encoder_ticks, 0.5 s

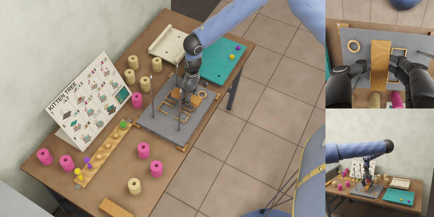R joints 91 54 -120 104 -61 -6 56, 685 -401 116, 0 0 -100, 14 99 1, 42, tips 0 -32 176, 15 32 178, -15 32 178. Torso joints 794. Base. Camera 425 588 1501, 22 -52 -83, -93 -37 -1
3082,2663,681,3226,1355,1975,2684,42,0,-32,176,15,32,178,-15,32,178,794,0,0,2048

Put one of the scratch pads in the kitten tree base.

3075,2645,662,3182,1383,1984,2678,26,0,-13,170,15,16,174,-15,16,174,788,0,0,2048
